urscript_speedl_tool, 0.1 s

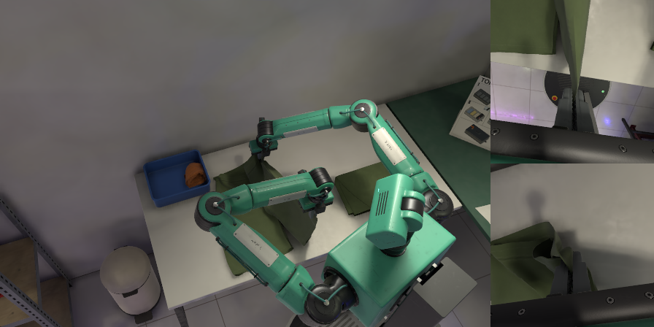R 55 1518 1166, -8 98 19, 96 2 29, 3. L 232 1398 806, 0 100 -1, 94 0 33, 3. Base. Camera 1650, -1 80 60, 100 1 0

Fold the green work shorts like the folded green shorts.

speedl(in_tool([-0.013, 0.062, 0.052, 0.01, -0.07, -0.60]), a=5) # right
rq_move(250) # right
speedl(in_tool([0.004, 0.104, 0.094, 0.00, 0.00, 0.00]), a=5) # left
rq_move(255) # left
set_base([0.000, 0.000, 0.00])
